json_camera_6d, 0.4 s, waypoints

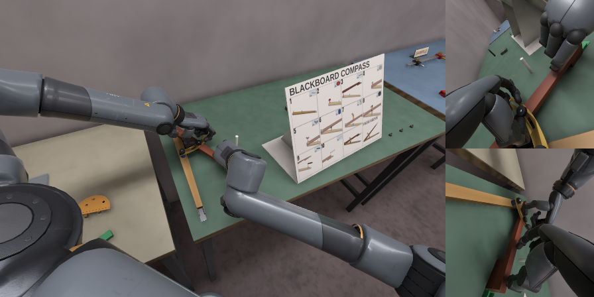R 32 44 655, 34 24 91, -70 -58 42, 35, tips 17 11 124, 27 82 125, 6 44 75, -13 40 67. L -84 -22 732, 0 66 75, -85 39 -35, 16, tips 17 -24 107, 26 -69 109, 6 -44 75, -13 -40 67. Base. Head 25 49. Camera 570, 0 -66 -75
{"right": {"position": [0.032, 0.044, 0.655], "rotation": [-0.631, 0.775, 0.033, -0.696, -0.584, 0.417], "gripper": 0.035, "thumb": [0.017, 0.011, 0.124], "index": [0.027, 0.082, 0.125], "middle": [0.006, 0.044, 0.075], "ring": [-0.013, 0.040, 0.067]}, "left": {"position": [-0.084, -0.022, 0.732], "rotation": [0.527, 0.637, -0.563, -0.850, 0.391, -0.354], "gripper": 0.016, "thumb": [0.017, -0.024, 0.107], "index": [0.026, -0.069, 0.109], "middle": [0.006, -0.044, 0.075], "ring": [-0.013, -0.040, 0.067]}, "base": [0.000, 0.000, 0.000], "head": [0.433, 0.850]}

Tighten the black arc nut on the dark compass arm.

{"right": {"position": [0.036, 0.051, 0.665], "rotation": [-0.639, 0.769, 0.027, -0.690, -0.588, 0.422], "gripper": 0.035, "thumb": [0.025, 0.011, 0.124], "index": [0.027, 0.082, 0.125], "middle": [0.006, 0.044, 0.075], "ring": [-0.013, 0.041, 0.067]}, "left": {"position": [-0.085, -0.021, 0.733], "rotation": [0.836, 0.410, -0.364, -0.548, 0.627, -0.553], "gripper": 0.016, "thumb": [0.017, -0.024, 0.107], "index": [0.026, -0.069, 0.109], "middle": [0.006, -0.044, 0.075], "ring": [-0.013, -0.040, 0.067]}, "base": [0.000, 0.000, 0.000], "head": [0.432, 0.850]}
